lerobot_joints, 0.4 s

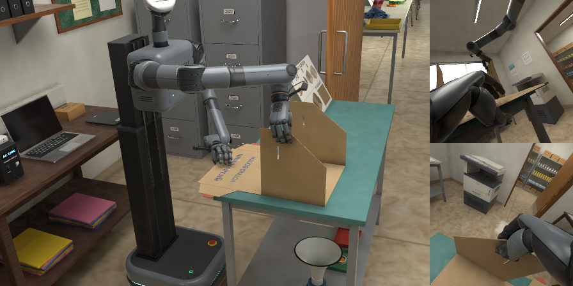R joints 90 44 -83 74 -115 102 -41, 642 -160 252, 25 1 -97, 1 -100 -1, 0, tips 16 41 123, 24 54 124, 6 54 124, -13 53 121. L joints -16 47 -50 100 -162 -40 -165, 277 13 4, 45 -72 -52, -52 27 -81, 44, tips 17 -17 124, 26 -77 125, 6 -77 125, -15 -77 121. Torso joints 687. Base. Camera 1084 -1610 937, -41 81 -41, 90 43 -7
{"right_j1.pos": 89.6, "right_j2.pos": 44.2, "right_j3.pos": -83.2, "right_j4.pos": 73.6, "right_j5.pos": -115.3, "right_j6.pos": 101.5, "right_j7.pos": -41.1, "right_grip.pos": 0, "right_thumb_x.pos": 16.4, "right_thumb_y.pos": 40.9, "right_thumb_z.pos": 123.1, "right_index_x.pos": 24.1, "right_index_y.pos": 53.9, "right_index_z.pos": 124.0, "right_middle_x.pos": 5.6, "right_middle_y.pos": 53.9, "right_middle_z.pos": 123.8, "right_ring_x.pos": -13.1, "right_ring_y.pos": 53.2, "right_ring_z.pos": 121.0, "left_j1.pos": -15.6, "left_j2.pos": 46.7, "left_j3.pos": -50.0, "left_j4.pos": 99.9, "left_j5.pos": -162.2, "left_j6.pos": -39.8, "left_j7.pos": -164.6, "left_grip.pos": 45, "left_thumb_x.pos": 16.7, "left_thumb_y.pos": -16.8, "left_thumb_z.pos": 123.5, "left_index_x.pos": 26.3, "left_index_y.pos": -76.7, "left_index_z.pos": 124.6, "left_middle_x.pos": 5.6, "left_middle_y.pos": -77.0, "left_middle_z.pos": 124.5, "left_ring_x.pos": -15.3, "left_ring_y.pos": -77.3, "left_ring_z.pos": 121.2, "t1.pos": 686.7, "forward.pos": 0.0, "left.pos": 0.0, "turn_left.pos": 0.0}

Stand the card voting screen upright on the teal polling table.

{"right_j1.pos": 88.9, "right_j2.pos": 43.6, "right_j3.pos": -83.5, "right_j4.pos": 72.7, "right_j5.pos": -115.3, "right_j6.pos": 100.9, "right_j7.pos": -41.1, "right_grip.pos": 0, "right_thumb_x.pos": 22.3, "right_thumb_y.pos": 75.5, "right_thumb_z.pos": 103.9, "right_index_x.pos": 23.1, "right_index_y.pos": 35.3, "right_index_z.pos": 115.6, "right_middle_x.pos": 5.6, "right_middle_y.pos": 44.8, "right_middle_z.pos": 119.3, "right_ring_x.pos": -13.1, "right_ring_y.pos": 47.2, "right_ring_z.pos": 118.4, "left_j1.pos": -16.3, "left_j2.pos": 51.9, "left_j3.pos": -48.2, "left_j4.pos": 109.6, "left_j5.pos": -160.0, "left_j6.pos": -34.3, "left_j7.pos": -166.0, "left_grip.pos": 46, "left_thumb_x.pos": 16.3, "left_thumb_y.pos": -16.4, "left_thumb_z.pos": 123.5, "left_index_x.pos": 26.1, "left_index_y.pos": -76.9, "left_index_z.pos": 124.6, "left_middle_x.pos": 5.6, "left_middle_y.pos": -77.1, "left_middle_z.pos": 124.5, "left_ring_x.pos": -15.6, "left_ring_y.pos": -77.1, "left_ring_z.pos": 121.1, "t1.pos": 686.2, "forward.pos": 0.0, "left.pos": 0.0, "turn_left.pos": 0.0}
